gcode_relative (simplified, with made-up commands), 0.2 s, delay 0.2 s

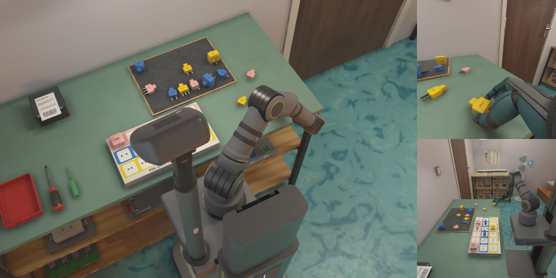R 319 -370 22, 51 50 -71, 70 -71 0, 17, tips 13 19 104, 12 58 105, 6 38 53. Base. Camera -455 269 1415, 48 -21 -85, -44 -90 -3

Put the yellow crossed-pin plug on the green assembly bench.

G91 G1 X0.0 Y0.0 Z0.0 A0.0 B0.0 C0.0 S1.7
M100 (thumb) -0.1 -1.4 0.4
M100 (index) 0.5 1.6 0.5
